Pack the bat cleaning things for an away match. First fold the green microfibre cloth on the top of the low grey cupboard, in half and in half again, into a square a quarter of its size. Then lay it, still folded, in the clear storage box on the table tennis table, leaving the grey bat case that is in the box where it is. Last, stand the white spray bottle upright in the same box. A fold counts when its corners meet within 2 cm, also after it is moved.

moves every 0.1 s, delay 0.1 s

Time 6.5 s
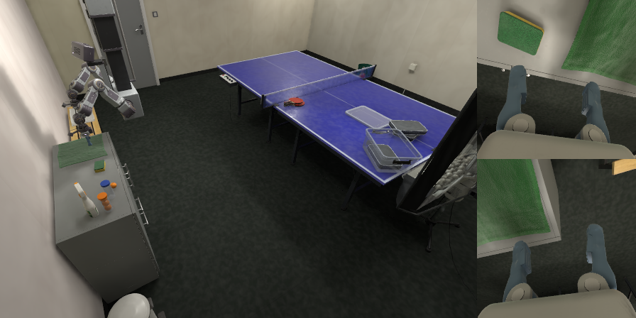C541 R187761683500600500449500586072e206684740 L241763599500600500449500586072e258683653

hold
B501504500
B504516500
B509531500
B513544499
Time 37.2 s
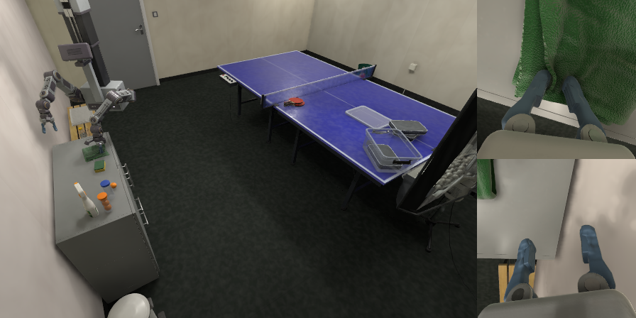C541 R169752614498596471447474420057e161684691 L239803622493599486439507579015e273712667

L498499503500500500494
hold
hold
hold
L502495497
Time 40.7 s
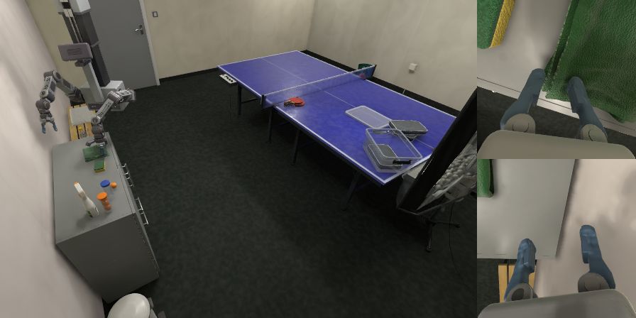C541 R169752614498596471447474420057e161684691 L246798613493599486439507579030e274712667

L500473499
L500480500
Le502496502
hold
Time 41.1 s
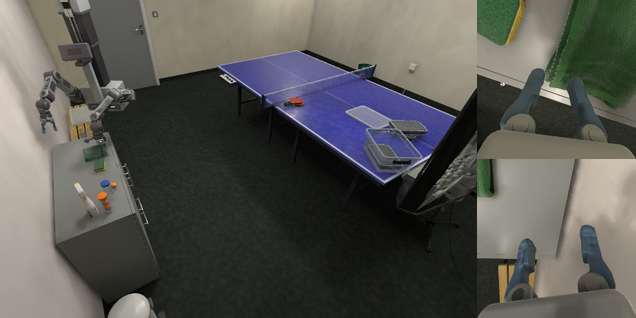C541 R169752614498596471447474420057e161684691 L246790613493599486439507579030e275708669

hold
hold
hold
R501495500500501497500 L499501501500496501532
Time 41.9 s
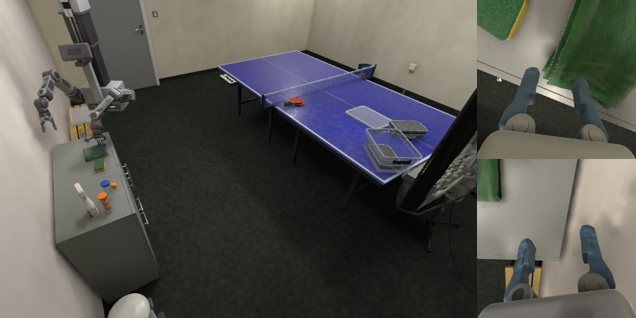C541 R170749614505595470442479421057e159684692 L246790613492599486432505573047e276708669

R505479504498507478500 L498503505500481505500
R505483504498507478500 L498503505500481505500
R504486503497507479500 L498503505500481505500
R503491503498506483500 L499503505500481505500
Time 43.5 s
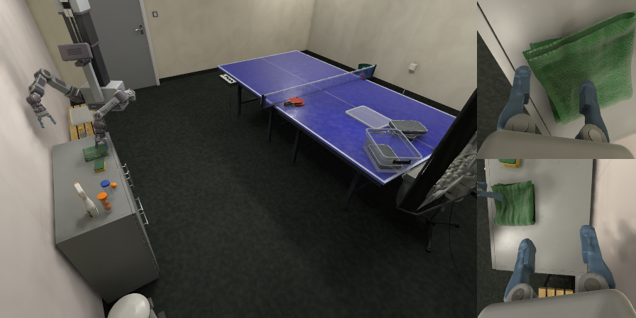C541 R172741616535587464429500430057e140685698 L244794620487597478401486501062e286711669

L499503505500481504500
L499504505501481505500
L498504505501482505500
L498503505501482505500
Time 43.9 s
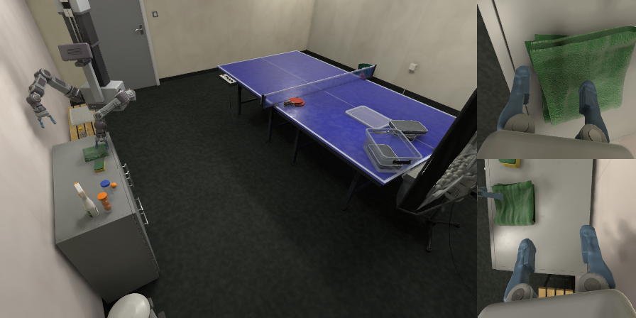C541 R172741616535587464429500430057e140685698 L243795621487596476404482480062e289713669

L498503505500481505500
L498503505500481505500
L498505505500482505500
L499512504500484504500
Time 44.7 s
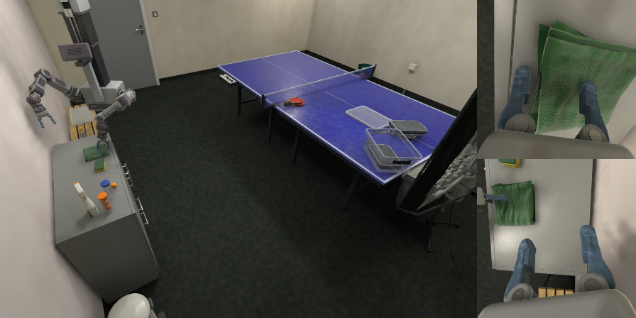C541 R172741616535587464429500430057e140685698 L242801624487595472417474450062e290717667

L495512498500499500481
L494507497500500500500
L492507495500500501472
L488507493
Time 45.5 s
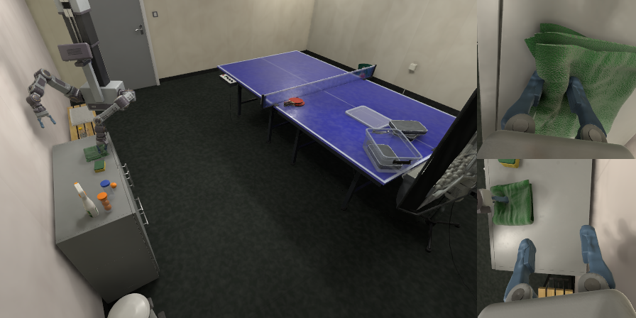C541 R172740616535587464429500430057e140685698 L240805622489596473418476449024e286720665

R501501501
hold
L501501501500500500497
L501501501500500500492
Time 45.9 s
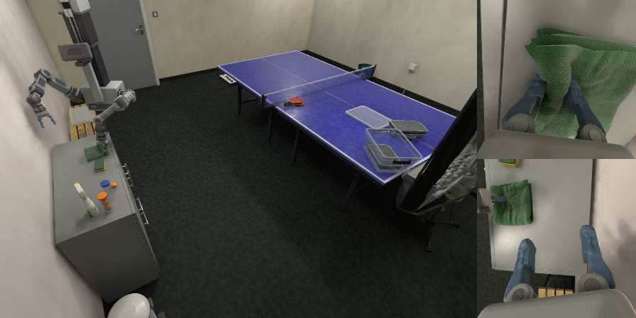C541 R172741616535587464429500430057e140685698 L240804623490596474417477448014e286720665

L501501501500500500493
L501501501500500500494
L501501501500500500495
L501501501500500500495
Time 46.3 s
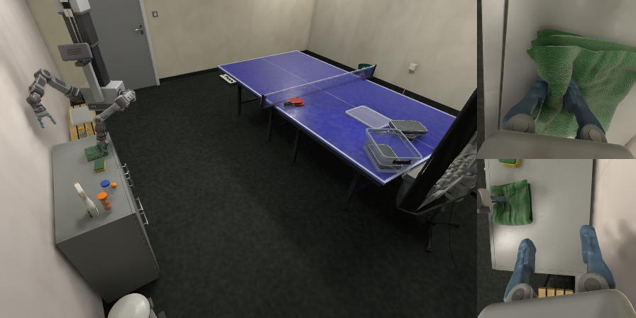C541 R172741616535587464429500430057e140685698 L241804623489596473418476448009e286720666

L498496499500501500495
L494488496
L489479493499501501500
L484472490
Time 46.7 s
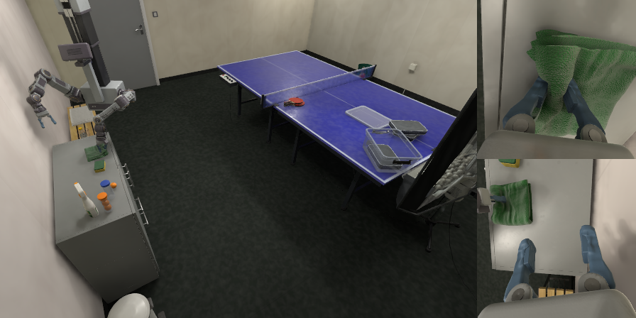C541 R172741616535587464429500430057e140685698 L240803622489596473417476449009e286719666

L483470490
L485473491499500501500
L489480494
L494488496499501501500
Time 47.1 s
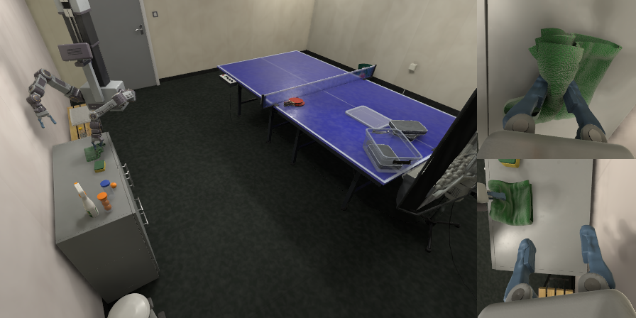C541 R172741616535587464429500430057e140685698 L235794619488595472418475449009e283715667

hold
hold
hold
hold
R500499500500504500500 L496489498501500499500
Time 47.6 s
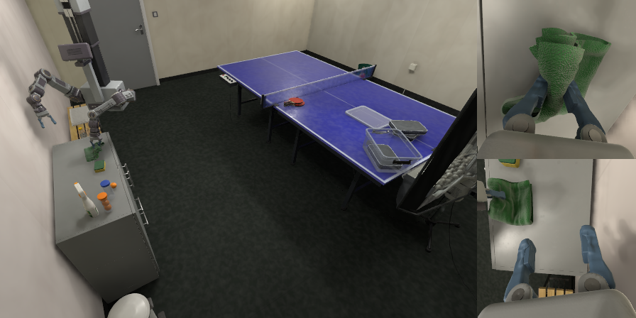C541 R172741616535587464429500430057e140685698 L234792619487595472417474450009e282714667

R499499500500509500500 L493477496502500497500
R499498500500514500500 L489461493503500495500
R498499500500518500500 L488449491504499493500
R499499501500517500500 L498441492505498493500
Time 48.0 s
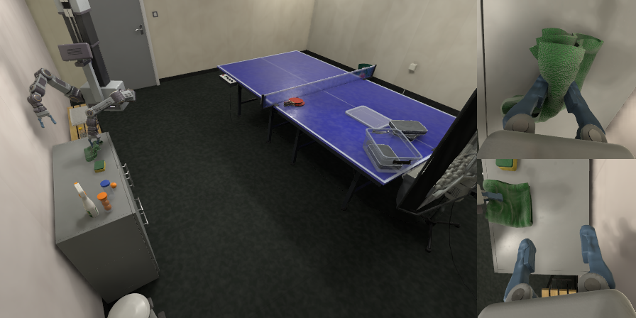C541 R172740616533587462424500435057e140685698 L232786618490596473417477450009e278711668

R499499500500514500500 L512440494505496493500
R499499500500509500500 L533450499504494494500
L550463503503492496500
R500500500 L563475506502491498500
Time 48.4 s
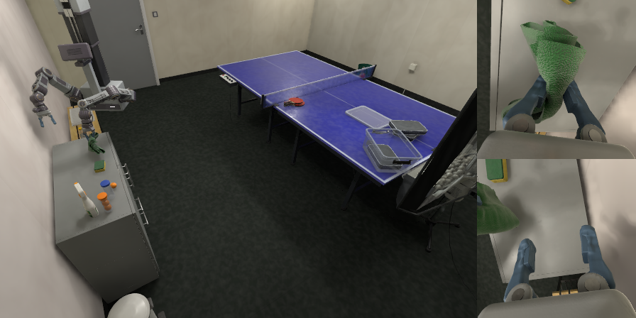C541 R172740616526587457415500448057e141683700 L234769615497597478417485446009e271703672

L569482508501491499500
L572486509501491499500e551491514
L572488509501491499500
L572489509501491499500e543491520
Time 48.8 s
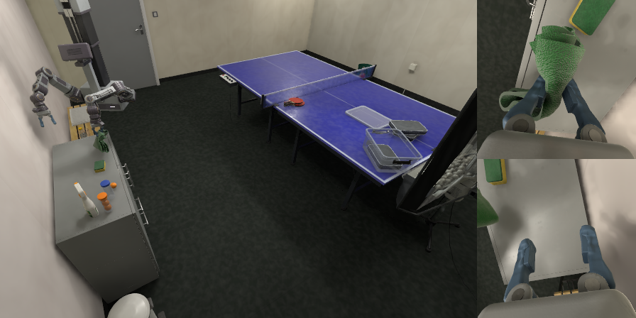C541 R172740616526587457414500450057e142683700 L254761617501598479422487439009e284698677

L572488509500491499500
L572488510500490499500
L572488511501490500500
L571488512501490500500e528493524
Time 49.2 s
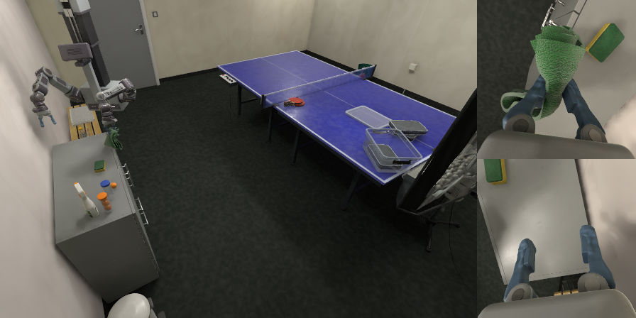C541 R172740616526587457414500450057e142683700 L276757620503598479428488432008e297695683

L571487513501491499500
L570487514500491499500
L570486515500491499500
L570486516500490499500
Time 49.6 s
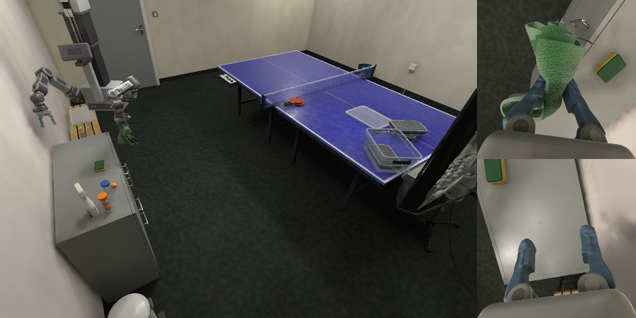C541 R172740616526587457414500450057e142683700 L298753624505598480435488425008e306693690

L570486517501490499500e510496517
L570486517501490499500
L570485517501491499500
L571485517500491499500
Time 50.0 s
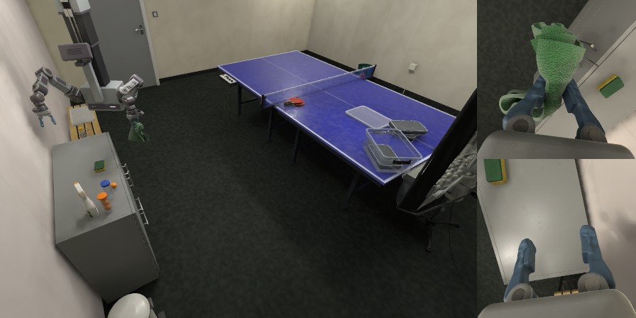C541 R172740616526587457414500450057e142683700 L319749629507598481442489419008e310692696

L570485517500491499500
L568486517500491499500
L564487515500491499500
L553488512500493498500
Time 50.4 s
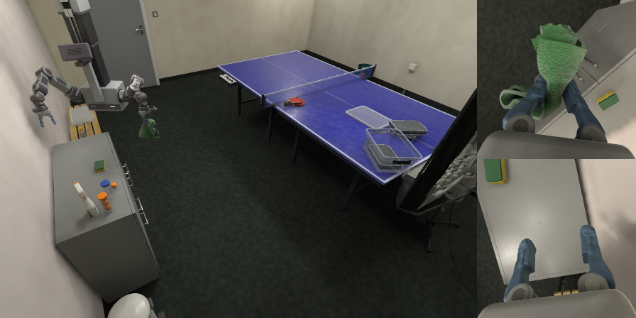C541 R172740616526587457414500450057e142683700 L341744634508598482450488414008e311693696

L541490509500494498500
L525494506
hold
hold
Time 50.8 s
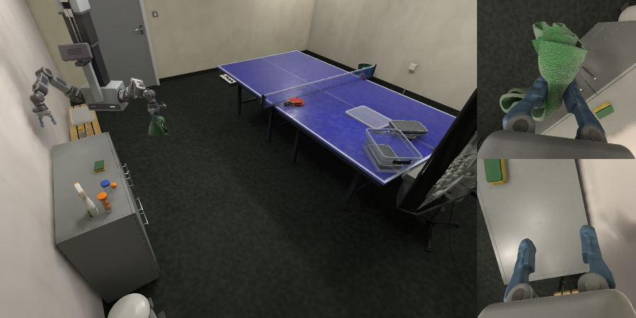C541 R172740616525587457414500450057e142683700 L355741637510598483456489411008e310696691

hold
hold
hold
hold
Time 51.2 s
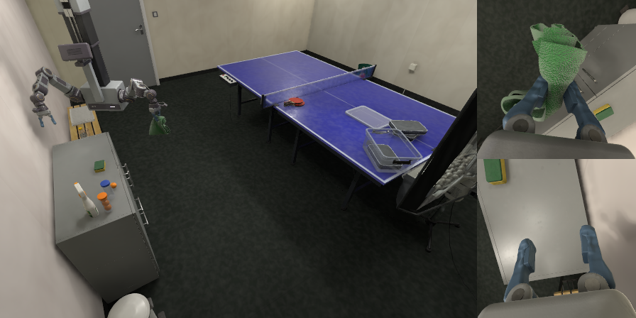C541 R172740616525587457414500450057e142683700 L356741638511598483456489411008e311697691

hold
R501500500
hold
hold
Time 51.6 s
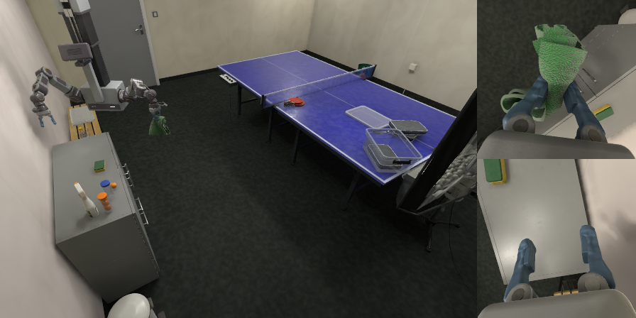C541 R172740616525587457414500450057e142683700 L356741638511598483456489411008e310697691

hold
B501501501
B506504502
B512508503
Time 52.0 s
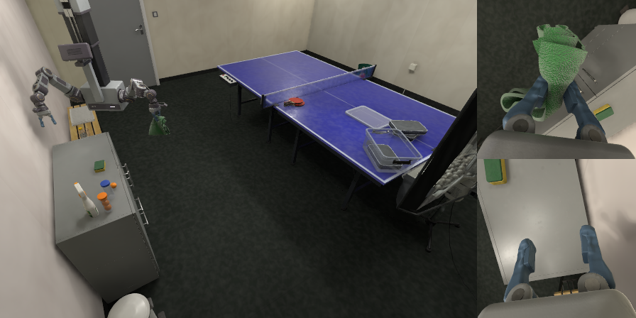C541 R172740616525587457414500449057e142683700 L356741638511598483456489411008e311697691

B519512505
B526516507
B532520509
B538524511
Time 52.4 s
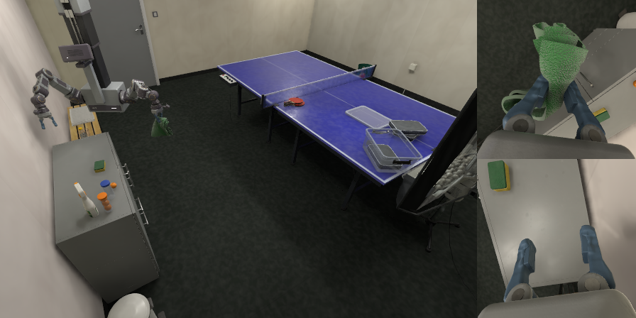C541 R178740608526587457414500448057e147683691 L362741632511598483457489410008e316697685

B543527512
L501499499501499500500 B547529514
B551532515
B555534515
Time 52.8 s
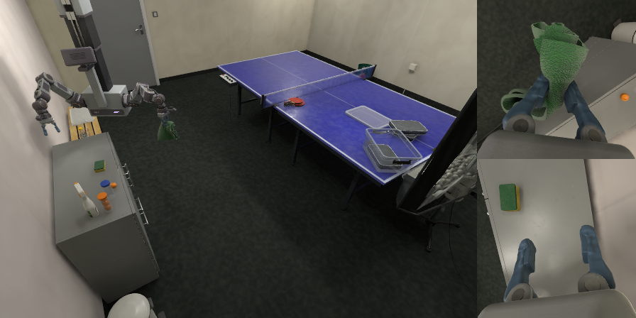C541 R194740589528587458416500445057e160683671 L377741620512598483461489409008e329697670

B558536516
B559538517
B560539518
B561539517
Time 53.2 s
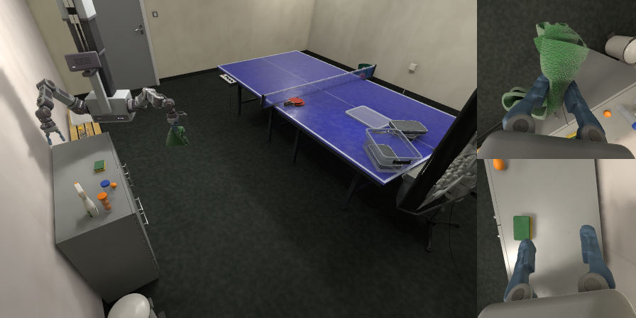C541 R217740563529587460419500441057e179683644 L398741603513598485466490407008e347697650

B562539517
B561538517
B559537517
B557536516
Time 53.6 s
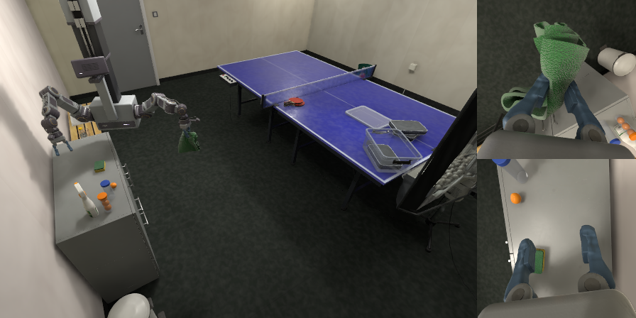C541 R243740537532587461422500437057e200683616 L422741586513598485470490405008e368697631

B554534516
B550532515
B546529513
B542526511
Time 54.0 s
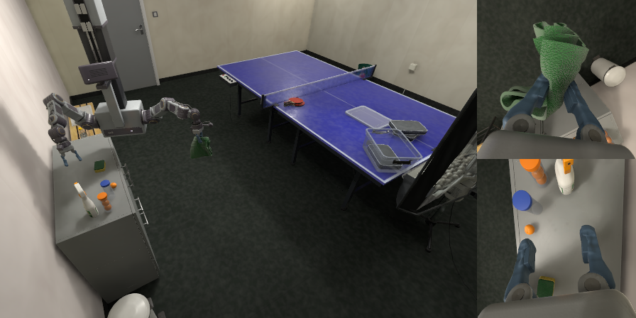C541 R267740515533587463425500434057e221683592 L444741572514598486475490404008e388697615

B536523510
B530519509
B524515507
B519511505
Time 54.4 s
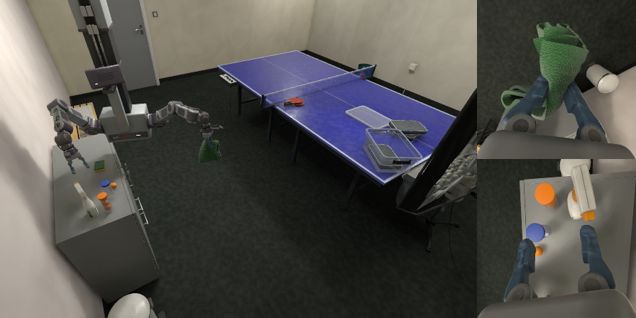C541 R284740501535587464427500431057e236683576 L459741563515598486478490403008e402697604

B512507503
hold
hold
hold
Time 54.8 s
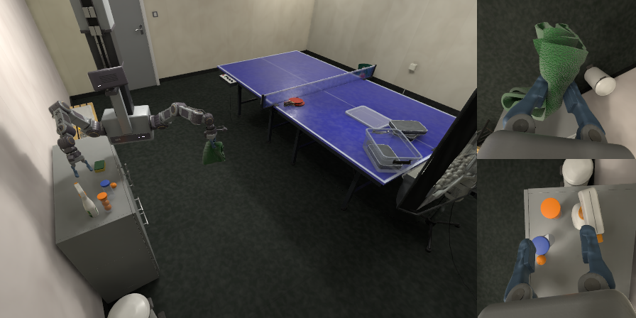C541 R290740496535587464428500431057e241683570 L464741560515598487479490403008e406697600

L500500500
hold
hold
hold
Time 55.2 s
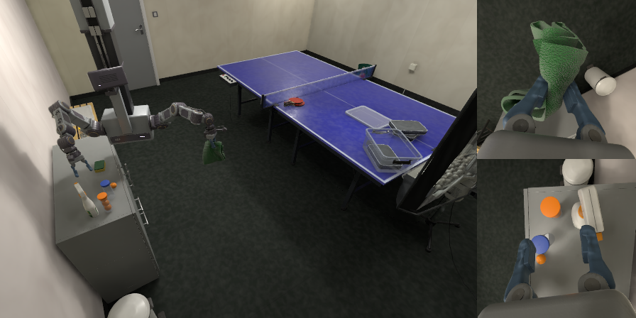C541 R289740496535587464428500431057e240683571 L464741561515598487479490403008e406697601

hold
hold
hold
hold
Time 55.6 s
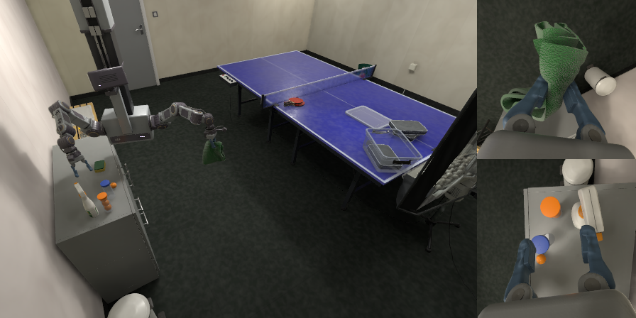C541 R289740496535587464428500431057e240683571 L464741561515598487479490403008e406697601

hold
hold
hold
hold
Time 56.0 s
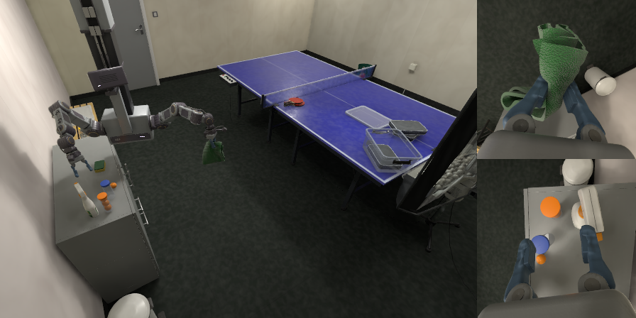C541 R289740496535587464428500431057e241683571 L464741561515598487479490403008e406697601

hold
hold
hold
hold
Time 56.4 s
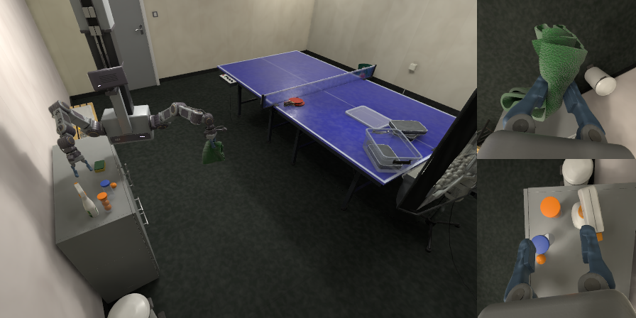C541 R289740496535587464428500431057e241683571 L464741561515598487479490403008e406697601

hold
hold
hold
hold
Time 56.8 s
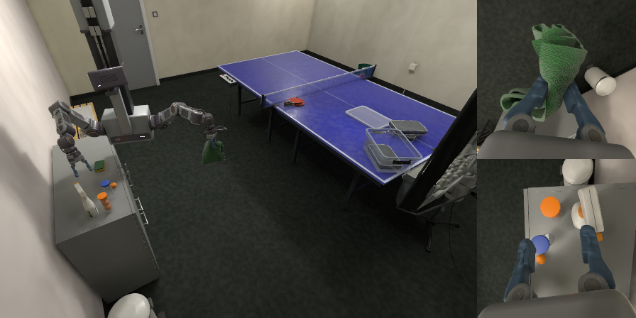C541 R289740496535587464428500431057e241683571 L464741561515598487479490403008e406697601

hold
hold
hold
hold
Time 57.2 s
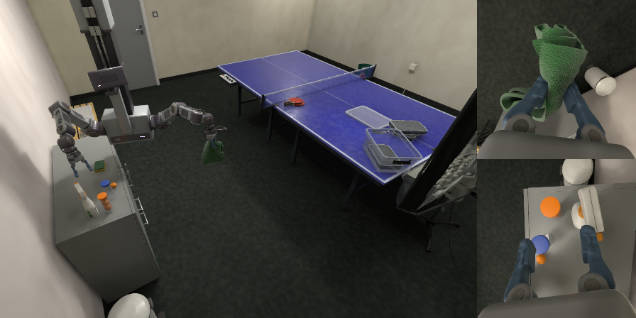C541 R289740496535587464428500431057e241683571 L464741561515598487479490403008e406697601

hold
hold
hold
hold
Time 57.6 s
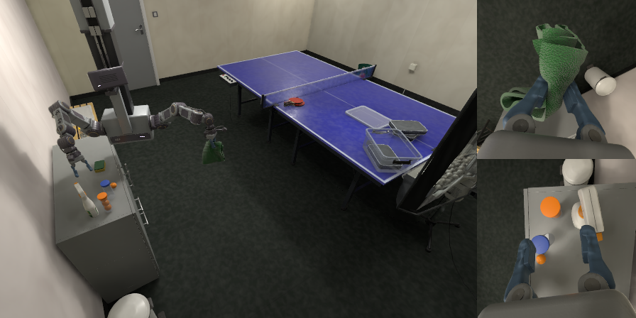C541 R289740496535587464428500431057e241683571 L464741561515598487479490403008e406697601

hold
hold
hold
hold
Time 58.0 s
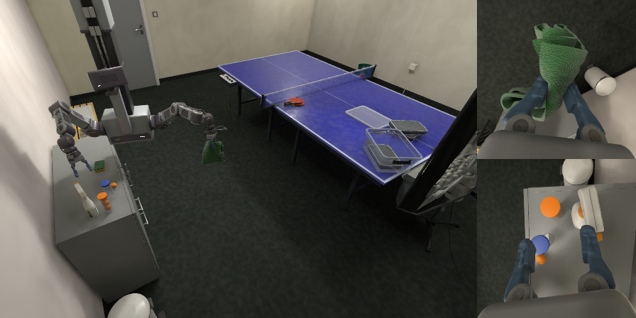C541 R289740496535587464428500431057e241683571 L464741561515598487479490403008e406697601

R496505492
R491510483
R486516473
R483520467500499500500
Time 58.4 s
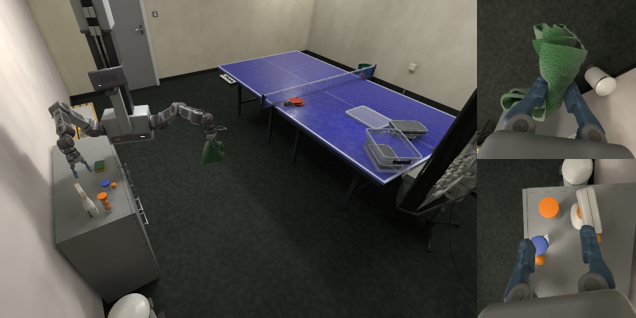C541 R289741495535587464428500431057e241684569 L464741561515598487479490403008e406697601

R486524466
R492527468
R499527474
R505527480499500500500
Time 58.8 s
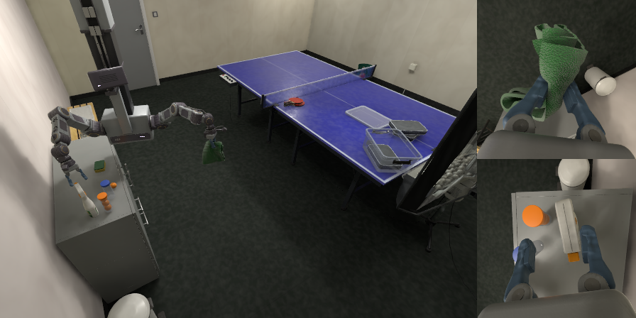C541 R284748485535587465429501430057e242689562 L464741561515598487479490403008e406697601

R509524485
R510521488
R507514492
hold
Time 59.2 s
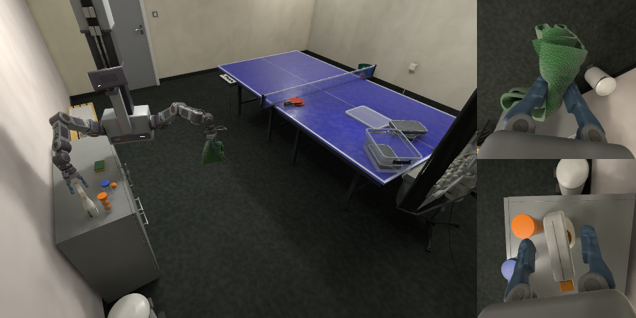C541 R286756479535587465429500430057e245694556 L464741561515598487479490403008e406697601

hold
R501501500500500500460
R501500500500500500460
R501500500500500500460
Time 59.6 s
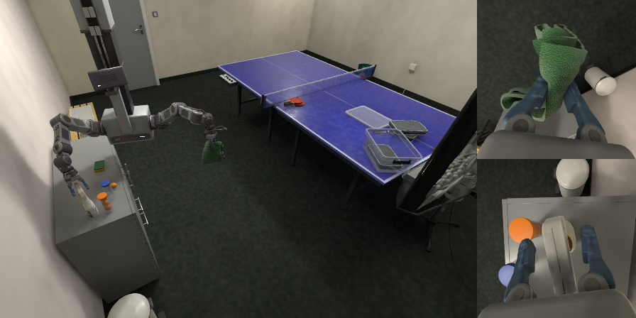C541 R287758478535587464429500430057e246695555 L464741561515598487479490403008e406697601

R500500500500500500460
R500500500500500500460
R500500500500500500462
hold
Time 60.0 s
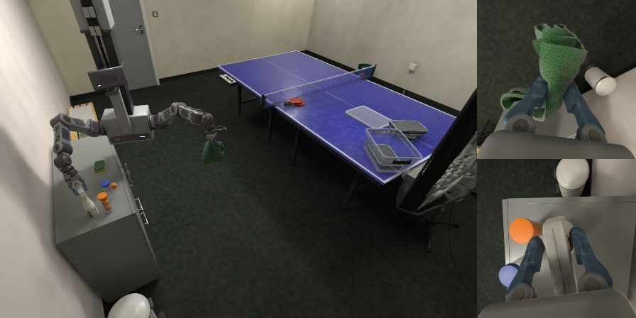C541 R287758478535587464429500430029e246695555 L464741561515598487479490403008e406697601

hold
hold
hold
hold
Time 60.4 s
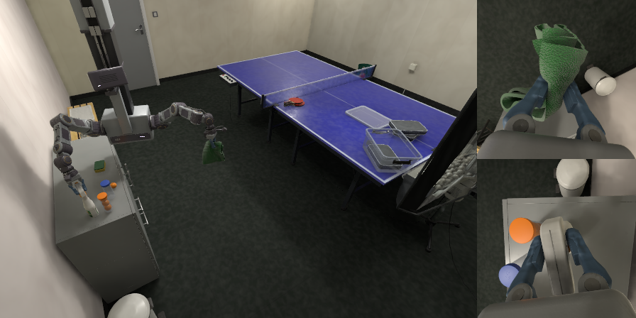C541 R287758478535587465429500430023e246695555 L464741561515598487479490403008e406697601

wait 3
R499500500
hold
hold
R499489500 L499499499
R500477500
R501459500 L499498498
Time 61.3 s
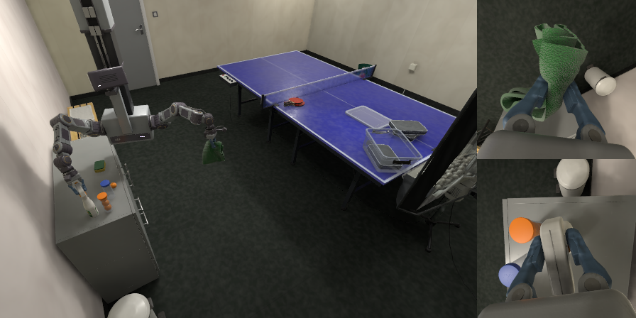C541 R287758478535587465429501430023e246695555 L464741561515598487479490403008e406697601

R502446500 L499499498
R504437501
R504432503
R505430507499498500500
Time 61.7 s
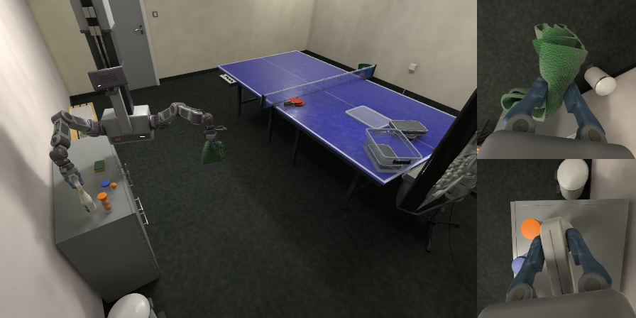C541 R287744478535587465429501430023e248691558 L463741560515598487479490403008e406697600

R504433512499495500500
R503449523499488500500
R500467534499482500500
R498483542499478499500
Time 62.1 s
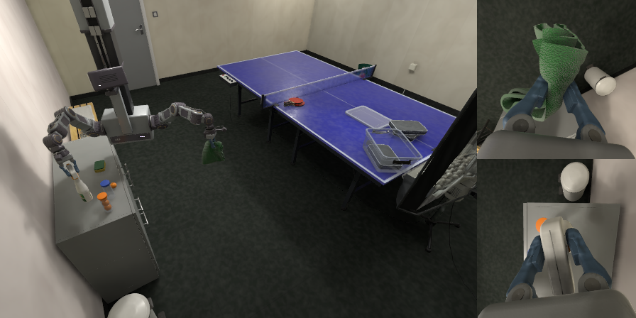C541 R289724482536587467432500427023e251687562 L463741560515598487479490403008e406697600

R497491546500476499500
R496495547500475500500
R496497547500474500500
R496498546500475500500
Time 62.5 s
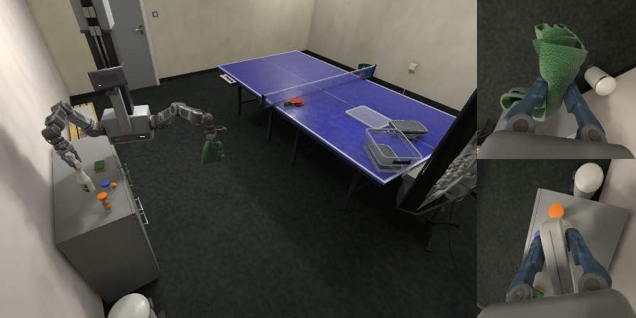C541 R288720495544587476451500413023e244683570 L463741560515598487479490403008e406697600

R496498543500477500500
R497498536500480500500
R498498528500485500500
hold
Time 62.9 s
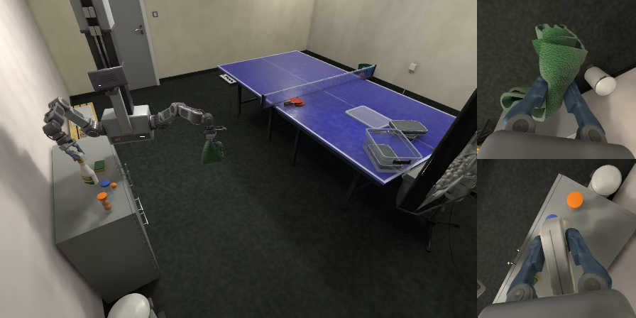C541 R287719508548587487474500404023e237681577 L463741560515598487479490403008e406697600

R499499509500495500500
hold
hold
hold
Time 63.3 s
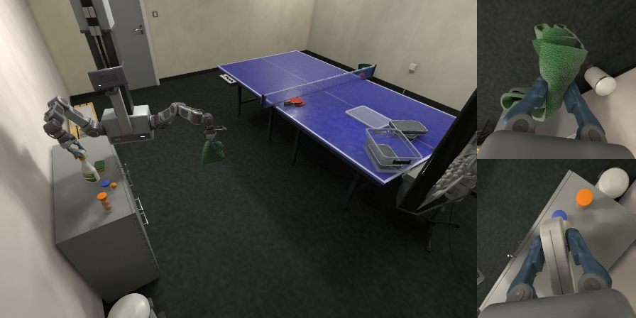C541 R287719512549587491482500402023e235680579 L463741560515598487479490403008e406697600

hold
B500502500
B501508501
B502517502
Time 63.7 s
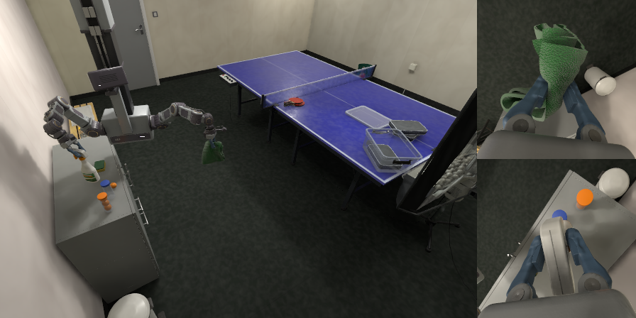C541 R287719513549587491482500402023e235680579 L463741560515598487479490403008e406697600

B504527502
B506537503
B507545504
B507552504
